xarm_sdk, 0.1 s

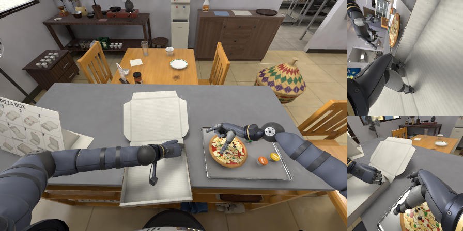R 455 -172 113, -27 59 -76, 91 41 0, 72, tips 15 -12 123, 15 106 124, 7 44 74, -10 40 66, -21 39 59. L 444 20 17, 52 6 -85, -14 99 -2, 49, tips 13 -3 126, 15 -88 128, 6 -45 63, -10 -43 56, -22 -41 51. Base. Camera 126 3 679, 64 2 -77, 4 -100 0
right.set_servo_cartesian([455.4, -172.0, 112.5, 179.8, -40.4, 114.6])
right.set_gripper_position(634)
right.move_thumb(14.9, -12.0, 123.0)
right.move_index(15.4, 105.6, 123.8)
right.move_middle(6.6, 43.7, 74.0)
right.move_ring(-10.1, 40.1, 66.2)
right.move_little(-21.5, 39.1, 59.2)
left.set_servo_cartesian([443.8, 19.7, 16.9, -178.7, 31.3, -171.1])
left.set_gripper_position(431)
left.move_thumb(12.9, -2.7, 126.1)
left.move_index(15.0, -88.0, 128.1)
left.move_middle(6.4, -44.8, 63.0)
left.move_ring(-10.1, -43.4, 55.8)
left.move_little(-22.4, -41.5, 50.7)
base.move(0.0, 0.0, 0.0)

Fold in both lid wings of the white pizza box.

right.set_servo_cartesian([456.1, -171.2, 111.4, 179.9, -40.7, 114.8])
right.set_gripper_position(631)
right.move_thumb(14.8, -12.1, 123.3)
right.move_index(15.5, 105.7, 123.9)
right.move_middle(6.6, 43.7, 74.1)
right.move_ring(-10.2, 40.2, 66.2)
right.move_little(-20.7, 39.0, 59.5)
left.set_servo_cartesian([445.1, 9.1, 16.0, -178.4, 31.5, -170.9])
left.set_gripper_position(552)
left.move_thumb(15.5, 9.1, 123.6)
left.move_index(14.8, -100.6, 125.2)
left.move_middle(6.4, -43.8, 71.0)
left.move_ring(-10.1, -40.4, 62.8)
left.move_little(-21.4, -39.5, 56.7)
base.move(-0.2, 0.0, 0.0)
